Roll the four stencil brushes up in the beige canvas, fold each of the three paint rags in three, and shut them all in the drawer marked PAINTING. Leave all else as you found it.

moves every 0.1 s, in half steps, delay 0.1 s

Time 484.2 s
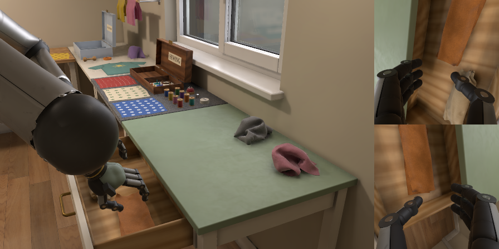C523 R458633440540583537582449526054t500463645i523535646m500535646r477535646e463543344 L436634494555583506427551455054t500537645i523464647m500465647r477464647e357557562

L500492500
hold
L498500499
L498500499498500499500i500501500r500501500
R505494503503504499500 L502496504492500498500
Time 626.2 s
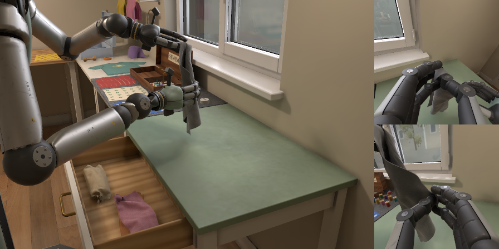C523 R501583522567503574574499433000t500491646i523499645m500508649r477496645e416584402 L491552553595530490489501401000t500506645i523501645m500491649r477503645e371565610

R485474503488476505500e551456462 L471502523502518505500
R484472505488476505500 L470502524503520506500
R484472505489476507500 L470504524503520506500
R484470505489474507500 L472502525502520505500
R485470506490474506500 L471504523502520505500
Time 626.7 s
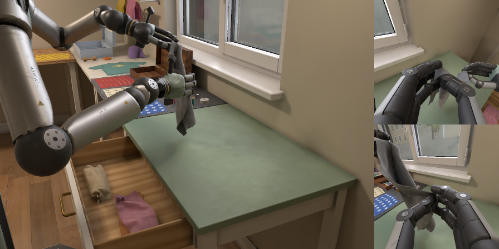C523 R496577524549515586587498451000t500491646i523499645m500508649r477496645e429572392 L483553559590536474471501404000t500506645i523501645m500491649r477503645e362556620

R484470507490476506500 L473502524502520505500
R484470505488476505500 L473502524502520505500
R484470505488474505500 L473502524502518505500
R485472506489474507500 L471504523502518505500
R487470507487476507500 L474504522503518506500
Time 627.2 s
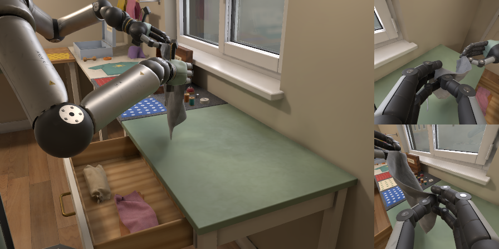C523 R492570525527527593596499473000t500491646i523499645m500508649r477496645e442561389 L476555565582540459455501411000t500506645i523501645m500491649r477503645e353548626

R486468508484480505500 L476504523505518507500
R486468508480480503500 L477504521505518507500
R486468508480480503500 L478504519504518509500
R487466507480482503500 L479504518506516510500
R489466507480482503500 L480504519507516508500
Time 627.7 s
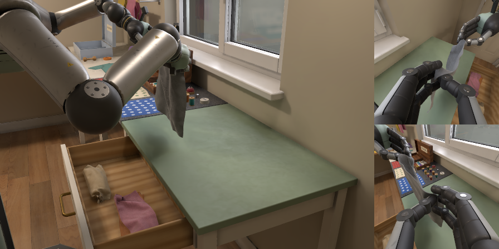C523 R489562527508543590600499491000t500491646i523499645m500508649r477496645e455552394 L470556571571548448441500420000t500506645i523501645m500491649r477503645e349541629

R490474506483486502500 L483504513506514506500
R491480504487490502500 L487502511504510505500
R493488501493494501500 L491500504
L496498500
hold
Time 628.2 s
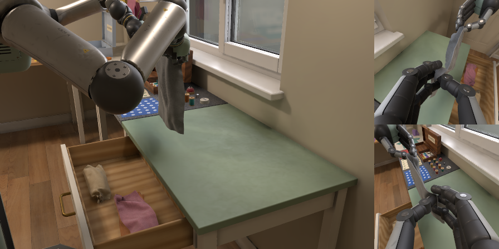C523 R487557528499553585600500501000t500491646i523499645m500508649r477496645e464545402 L466557574564553444434500425000t500506645i523501645m500491649r477503645e350538630

hold
hold
hold
hold
hold
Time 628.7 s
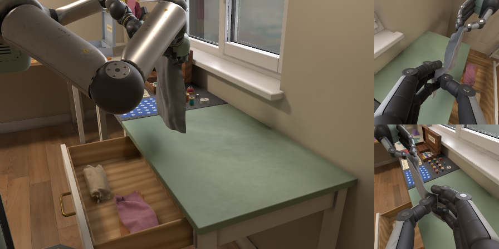C523 R487557528499553585600500501000t500491646i523499645m500508649r477496645e464545402 L466557574564553444434500425000t500506645i523501645m500491649r477503645e350538630

hold
hold
hold
hold
hold
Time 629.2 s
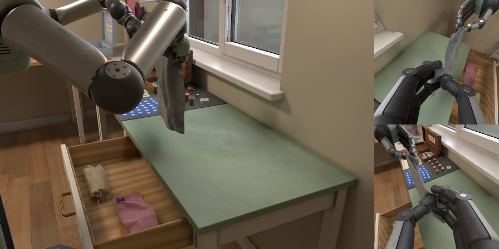C523 R487557528499553585600500501000t500491646i523499645m500508649r477496645e464545402 L466557574564553444434500425000t500506645i523501645m500491649r477503645e350538630

hold
hold
hold
hold
hold
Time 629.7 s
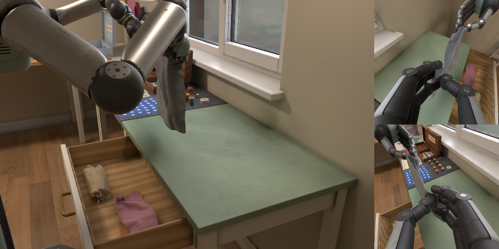C523 R487557528499553585600500501000t500491646i523499645m500508649r477496645e464545402 L466557574564553444434500425000t500506645i523501645m500491649r477503645e350538630

hold
hold
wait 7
B497500500
B485500500
R497498498 B469500500
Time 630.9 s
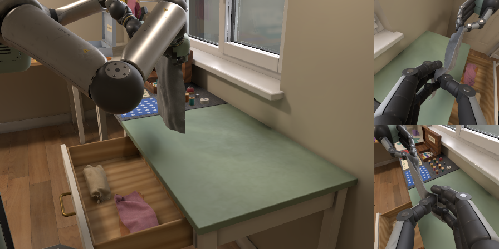C523 R487558528499553585600500501000t500491646i523499645m500508649r477496645e464545402 L466557574564553444434500425000t500506645i523501645m500491649r477503645e350538630

B455500500
B450500500
B453500500
B464500500
B482500500
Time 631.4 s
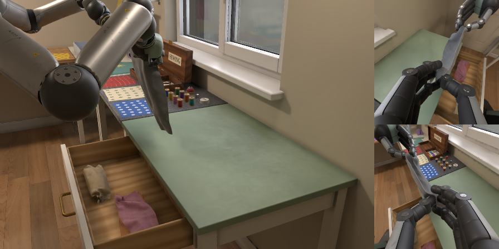C523 R465557518499553585600499501000t500491646i523499645m500508649r477496645e443545393 L444556564564553444434501425000t500506645i523501645m500491649r477503645e329538621

hold
hold
hold
hold
hold
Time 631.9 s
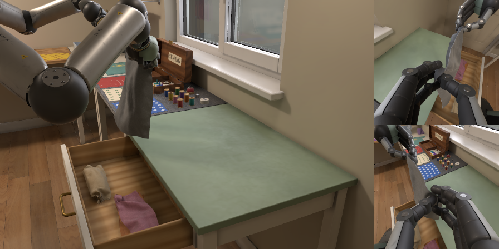C523 R464558518499553585600501501000t500491646i523499645m500508649r477496645e440546392 L444558563563553444434500425000t500506645i523501645m500491649r477503645e326538619

hold
hold
hold
hold
hold
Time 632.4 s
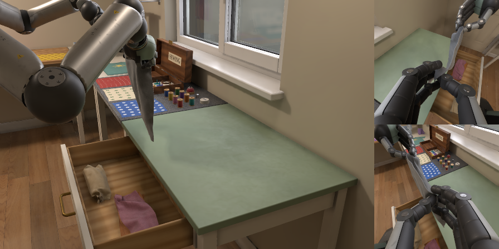C523 R462558517499553585600500501000t500491646i523499645m500508649r477496645e440545391 L442557563564553444434500425000t500506645i523501645m500491649r477503645e325538619

hold
hold
hold
hold
hold
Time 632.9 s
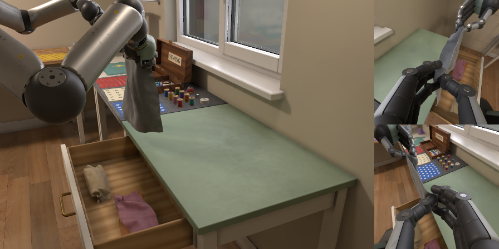C523 R462557517499553585600500501000t500491646i523499645m500508649r477496645e440545391 L442557563564553444434500425000t500506645i523501645m500491649r477503645e325538619

hold
R493502496498498496500 L493502496503502499500
R490506494497498494500 L488506493507502499500
R484510491494496490500 L483512493512504500500
R481514489491496488500 L480514491514504499500
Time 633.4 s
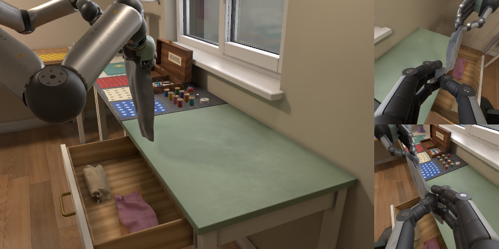C523 R462558517500554584600498502000t500491646i523499645m500508649r477496645e439545391 L441558562563554445433502426000t500506645i523501645m500491649r477503645e325538619

R479516488489496487500 L479516488517504498500
R478518490491494488500 L479518488517506498500
R479518488491494488500 L479516488515506497500
R479516488490496485500 L479516488517506498500
R478516490490496485500 L479516488516506500500
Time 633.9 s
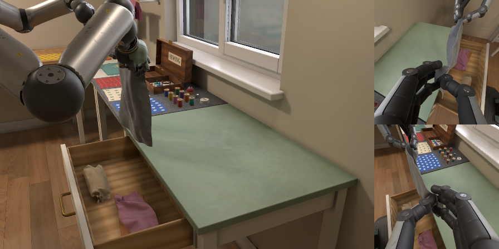C523 R457563514502561579599487507000t500491646i523499645m500508649r477496645e439544390 L436563560562561450430514430000t500506645i523501645m500491649r477503645e323537620

R478518490491494488500 L479516488516506500500
R481518489491494488500 L480518491515504497500
R483520490491494488500 L480522491515504497500
R485524494491496488500 L484524491515504502500
R487528495489496491500 L490526494514504503500
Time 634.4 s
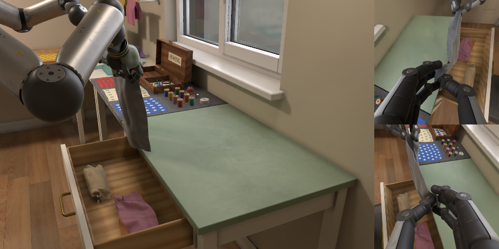C523 R452569511507567574596475514000t500491646i523499645m500508649r477496645e439544389 L431569557560567457427525436000t500506645i523501645m500491649r477503645e322537620

R493532496488498493500 L493530496514502503500
R497534498487500495500 L495536497513502505500
R498536499487500495500 L499536497510502506500
R500538500487498495500 L500538500510500506500
R500540500487498495500 L500538500512500507500
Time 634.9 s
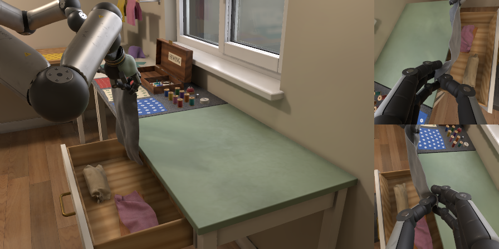C523 R451578511510574566594471519000t500491646i523499645m500508649r477496645e441546393 L429578557556574464424529442000t500506645i523501645m500491649r477503645e326539619

R500538500489500496500 L501540498512500507500
R501540498489500496500 L500540500512500507500
R500540500489500496500 L500540500512502507500
R499540502487500495500e511498522 L500538500512502507500
R500538500487500495500e515486518 L500538500510500506500
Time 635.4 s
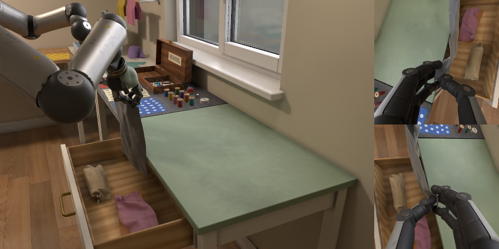C523 R451589511513581557592469523000t500491646i523499645m500508649r477496645e442549399 L430590557551581472422530445000t500506645i523501645m500491649r477503645e332544616

R500530500490500497500e512492516 L501530498509500505500
R500522500494500499500 L500522500507500504500
L498510499
R499500497498500499500
R497498498
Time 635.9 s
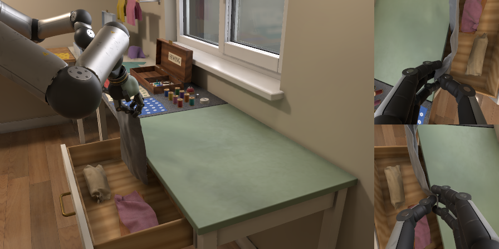C523 R452597511515585551592469526000t500491646i523499645m500508649r477496645e444548402 L430597558547585478421531448000t500506645i523501645m500491649r477503645e336547614

hold
hold
hold
hold
hold
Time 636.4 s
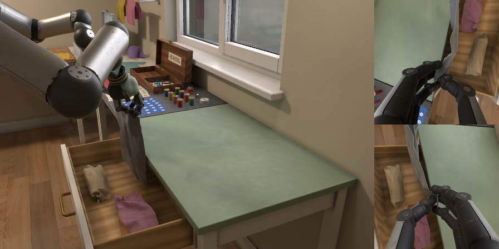C523 R452597511515585550591469526000t500491646i523499645m500508649r477496645e444548403 L430597557548585478421531448000t500506645i523501645m500491649r477503645e336547614

hold
hold
hold
hold
hold
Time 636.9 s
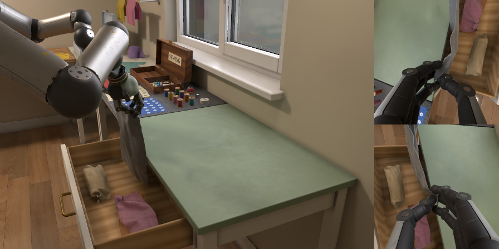C523 R452597511515585550591469526000t500491646i523499645m500508649r477496645e444548403 L430597557548585478421531448000t500506645i523501645m500491649r477503645e336547614

hold
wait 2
R499504497 L498504499
R501510498 L500510500502500501500
R501518498498500499500 L499518502503500502500
R500524496497500498500 L499522502
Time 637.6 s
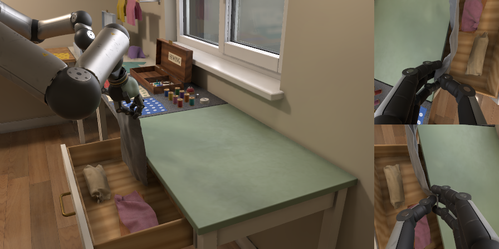C523 R452599511515585550591469526000t500491646i523499645m500508649r477496645e443548402 L430599558547586479420531448000t500506645i523501645m500491649r477503645e336547614

R498526495497500498500 L495524502504500500500
R496522495497500498500 L493522501504500500500
R490518494 L489518496
R483516493498500499500 L483516493502500501500
R480514491 L480514491
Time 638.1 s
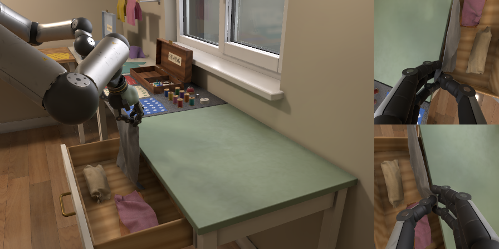C523 R451605509516587548591469527000t500491646i523499645m500508649r477496645e442551402 L429605558546587481420532449000t500506645i523501645m500491649r477503645e335549613

R476512489498500499500 L477512487502500501500
R477514487497500498500 L476512489502500501500
R476514489497500498500 L476514489503500502500
R474516490497500498500 L475516488503500502500
R475516488497500498500 L475516488
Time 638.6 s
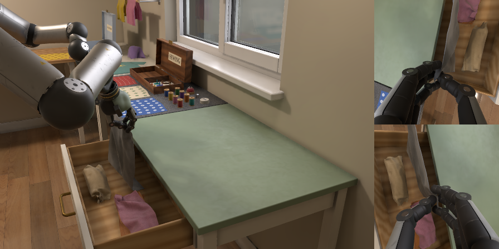C523 R445609507517587545591468528000t500491646i523499645m500508649r477496645e440553401 L423609555545588483420532449000t500506645i523501645m500491649r477503645e332551613

R475518488 L475516488503500502500
R475518488497500498500 L475518488
R475520488 L476520486504500500500
R474522490498500499500 L475522488e489504496
R475522488496500500500 L473522487502500501500e489502499
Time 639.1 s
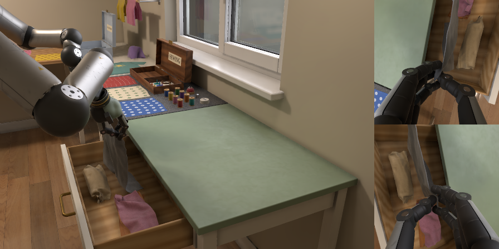C523 R439615504518588543590467528000t500491646i523499645m500508649r477496645e438556400 L417615552544589486419532450000t500506645i523501645m500491649r477503645e329553612

R475524488 L473522487502500501500
R475524488498500499500 L475522488503500502500
R475524488497500498500 L475524488
R475522488 L475524488502500501500
R475522488498500499500 L475522488503500499500
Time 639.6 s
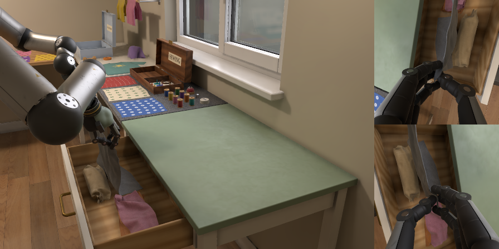C523 R432622501519590540590468530000t500491646i523499645m500508649r477496645e435559399 L410622549543589488419532451000t500506645i523501645m500491649r477503645e326555611

R480518491498500499500 L481516489503500499500
R486512492 L486512492502500501500
R493506496 L491506495
hold
hold
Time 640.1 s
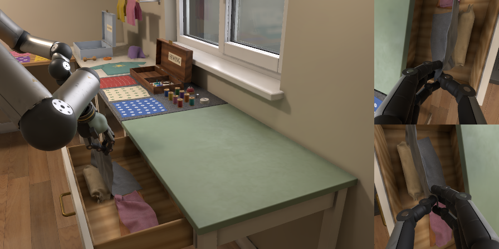C523 R428625499519590539590468530000t500491646i523499645m500508649r477496645e432561397 L406625547543590489419533451000t500506645i523501645m500491649r477503645e322556610

hold
hold
hold
hold
hold
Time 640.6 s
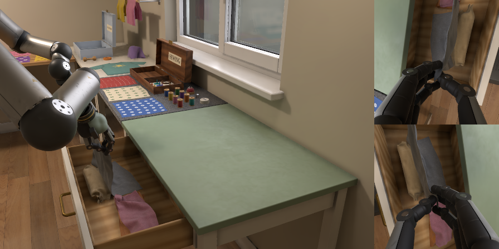C523 R428625499519590539590468530000t500491646i523499645m500508649r477496645e432561397 L406625547543590489419533451000t500506645i523501645m500491649r477503645e322556610

hold
hold
R502494501 L503494502
R508488502 L509488505
R515480506503500499500 L515482506498500499500
R518474508 L518476508
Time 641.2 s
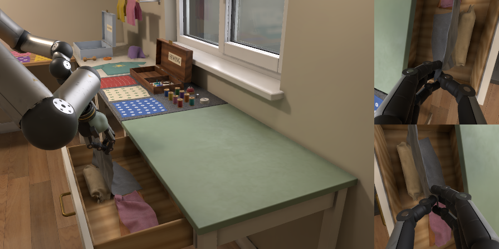C523 R429624499519590539590468530000t500491646i523499645m500508649r477496645e433561397 L407624548543590489419533451000t500506645i523501645m500491649r477503645e323556610

R518472508502500501500e519482506 L518474508498500499500
R520472509503500502500 L518472508497500498500
R521474507 L520474509
R518474508502500501500 L518474508498500499500
R518474508503500502500 L520472509497500498500
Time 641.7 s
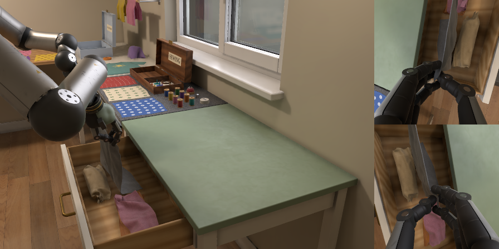C523 R435618502519589542590467529000t500491646i523499645m500508649r477496645e436557399 L413618550544589487419532451000t500506645i523501645m500491649r477503645e327554612

R520474509503500502500 L520474509
R520474509 L520474509498500499500
R520474509502500501500 L520474509498500499500
R521472507504500500500 L520474509497500498500
R520474509 L520474509
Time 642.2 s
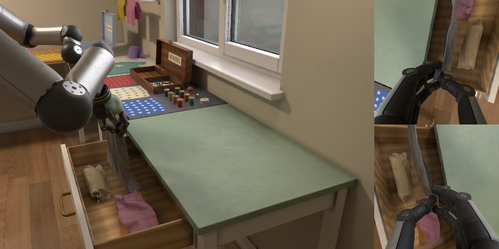C523 R441611505517588544590468528000t500491646i523499645m500508649r477496645e439554401 L418611553545588485420532450000t500506645i523501645m500491649r477503645e331551613

R520474509503500502500 L520476509498500499500
R522474510 L522476510497500498500
R521476507502500501500 L522476510
R520476509504500500500 L522476510498500499500
R522476510 L521476507497500498500
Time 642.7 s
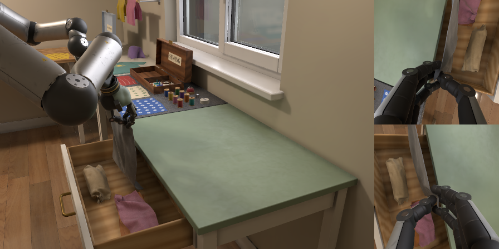C523 R447604507517587546591468527000t500491646i523499645m500508649r477496645e442551402 L425604556546587483420532449000t500506645i523501645m500491649r477503645e334549614

R523476508502500501500 L523476508
R522476510502500501500 L522476510498500499500
R520476509503500502500 L520476509498500499500
R517480507 L516480509498500499500
R511486504 L510486506498500499500
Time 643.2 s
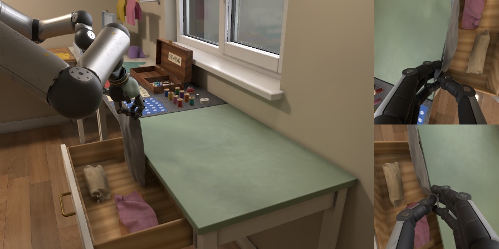C523 R453598510515586548591469527000t500491646i523499645m500508649r477496645e444548404 L431598559547586481420531448000t500506645i523501645m500491649r477503645e338547614

R503492502 L506492501
hold
L498498499
hold
hold
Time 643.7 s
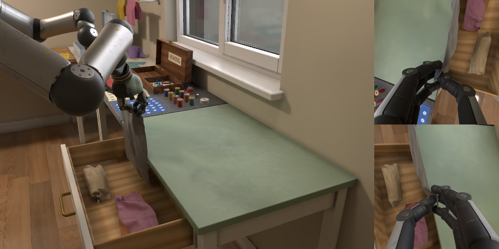C523 R455597511515586549591469526000t500491646i523499645m500508649r477496645e445547404 L433597560547586480420531448000t500506645i523501645m500491649r477503645e339546614

hold
hold
hold
hold
hold
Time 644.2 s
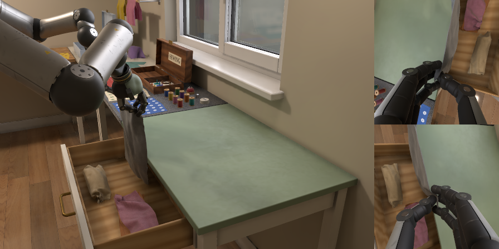C523 R455597511515586549591469526000t500491646i523499645m500508649r477496645e445547404 L433597560547586480420531448000t500506645i523501645m500491649r477503645e339546614

hold
hold
hold
hold
hold
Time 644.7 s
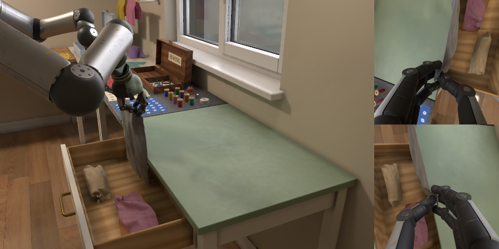C523 R455597511515586549591469526000t500491646i523499645m500508649r477496645e445547404 L433597560547586480420531448000t500506645i523501645m500491649r477503645e339546614

hold
hold
hold
hold
hold
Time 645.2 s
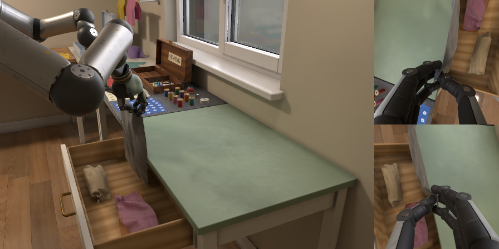C523 R455597511515586549591469526000t500491646i523499645m500508649r477496645e445547404 L433597560547586480420531448000t500506645i523501645m500491649r477503645e339546614

hold
hold
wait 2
R493502496 L491502495
R486506492 L484506491
R475512488 L476510489
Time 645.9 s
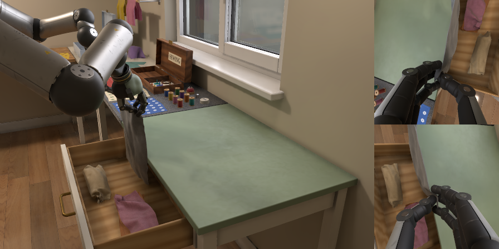C523 R454597511515586549591469526000t500491646i523499645m500508649r477496645e444547404 L432597559547586480420531448000t500506645i523501645m500491649r477503645e338546614

R468514487498500499500 L468514487502500501500
R467516486 L467518486
R468518487498500499500 L469518485502500501500
R471520486497500498500 L469520485503500502500
R471522486497500498500 L471520486506500501500
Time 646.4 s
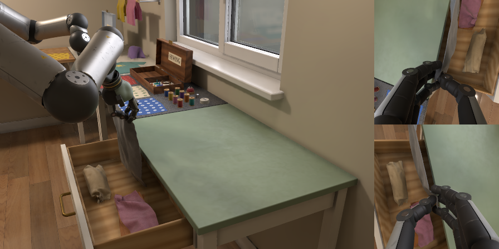C523 R447601508516587548591469527000t500491646i523499645m500508649r477496645e442550401 L425601556546586481420531448000t500506645i523501645m500491649r477503645e334548614

R471524486497500498500 L471522486
R471522486497500498500 L471522486503500502500
R471524486497500498500 L471524486503500502500
R475524488497500498500 L474524485503502502500
R474526490497500498500e496508500 L475526488503500502500e492506498
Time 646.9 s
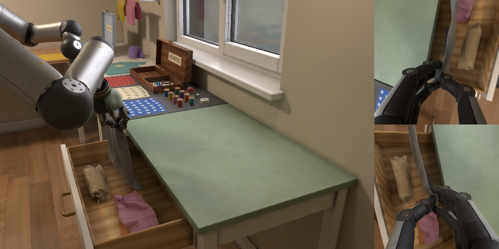C523 R440608504517588545591468528000t500491646i523499645m500508649r477496645e439553400 L418608552545588484420532450000t500506645i523501645m500491649r477503645e330550613

R474526490497500498500 L475526488503500502500
R475526488495500497500 L475526488503500502500
R473526487 L473526487503500502500
R473526487496500500500 L473526487504500500500
R475526488496500500500 L475524488504500500500
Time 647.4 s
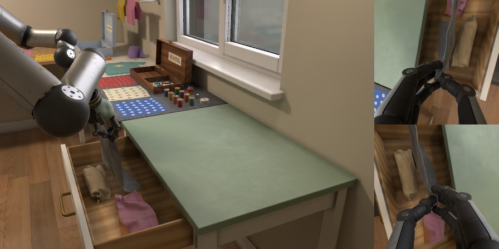C523 R433615501519589541590467529000t500491646i523499645m500508649r477496645e437556400 L411615549543589487419532451000t500506645i523501645m500491649r477503645e327553612

R480520491 L480520491
R485514494498500499500 L486514492502500501500
L491506495
R497502498
hold
